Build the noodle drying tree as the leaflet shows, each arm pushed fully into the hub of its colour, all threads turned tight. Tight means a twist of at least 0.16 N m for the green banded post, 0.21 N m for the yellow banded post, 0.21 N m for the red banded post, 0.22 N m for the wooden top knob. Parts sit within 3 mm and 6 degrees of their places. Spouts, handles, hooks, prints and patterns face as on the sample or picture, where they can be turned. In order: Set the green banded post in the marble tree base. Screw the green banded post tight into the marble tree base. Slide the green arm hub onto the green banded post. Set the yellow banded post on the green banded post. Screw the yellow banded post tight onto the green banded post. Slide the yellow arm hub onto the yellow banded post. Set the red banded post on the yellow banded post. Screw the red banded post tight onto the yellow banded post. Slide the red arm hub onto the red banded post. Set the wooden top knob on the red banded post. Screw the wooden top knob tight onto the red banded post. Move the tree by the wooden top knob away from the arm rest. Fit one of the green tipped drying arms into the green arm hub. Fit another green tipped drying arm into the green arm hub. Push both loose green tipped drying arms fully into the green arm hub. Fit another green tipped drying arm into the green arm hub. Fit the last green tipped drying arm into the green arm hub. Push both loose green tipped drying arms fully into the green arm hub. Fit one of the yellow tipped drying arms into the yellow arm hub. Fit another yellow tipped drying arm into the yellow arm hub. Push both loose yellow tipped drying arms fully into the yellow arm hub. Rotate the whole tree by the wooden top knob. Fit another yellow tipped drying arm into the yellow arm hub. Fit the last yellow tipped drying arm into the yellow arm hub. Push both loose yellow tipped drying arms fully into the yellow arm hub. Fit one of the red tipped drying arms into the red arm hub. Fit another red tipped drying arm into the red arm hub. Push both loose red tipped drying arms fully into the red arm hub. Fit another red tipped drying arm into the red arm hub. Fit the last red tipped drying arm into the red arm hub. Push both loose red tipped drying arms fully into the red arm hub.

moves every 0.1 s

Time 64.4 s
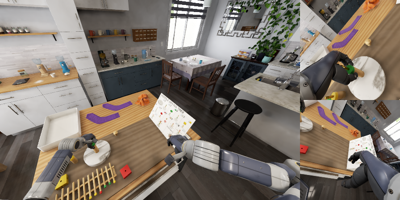C537 R531627310500600500474500597070t515505625i524590626m506589625r490540566l478539560e614592271 L397672344500600500522500402026t523475624i524433625m504435625r490459559l478461553e402621240 E500537

L501499499500477500500t497508500i500493500m500490500r500500502l501500502e516512505
L501499499500465500500t494506500m501491500l500500503
L500499499500455500500t494504500l500500503e523513521
L500499499500457500500t495500500m502498500r500500502l500500503
L500500499500465501500t497496500i500503500m501503500r500501505l501500504
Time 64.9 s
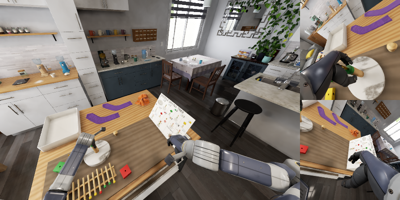C537 R531627310500600500474500597070t515505625i524590626m506589625r490540566l478539560e614592271 L397672344501600501579500439039t517480624i524426625m506426625r490459562l478461557e412628247 E500537

L500500499500480501500t498494500i500505500m501505500
Li500505500m500505500
L499499498500501500500t499495500i500505500m500505500
L499499498500503500500t500496500i500505500m500505500
Lt500501500i500505500m500505500
